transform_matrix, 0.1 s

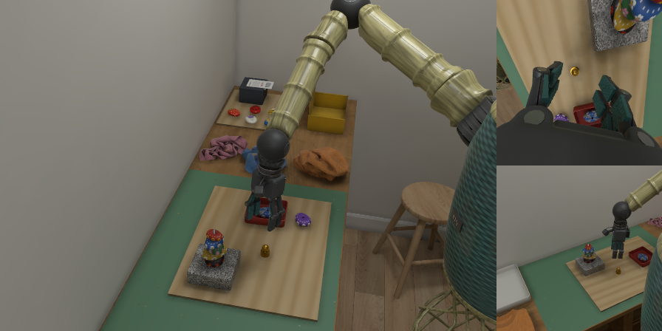R 617 -252 151, 6 8 -99, 77 -64 0, 65. Camera 695 935 1112, -2 -83 -55, -100 0 3
matrix: 0.639 0.767 0.061 0.617 0.763 -0.642 0.080 -0.252 0.100 -0.005 -0.995 0.151; gripper: 0.065

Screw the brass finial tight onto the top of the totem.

matrix: 0.642 0.766 0.025 0.605 0.766 -0.642 0.030 -0.259 0.039 0.000 -0.999 0.106
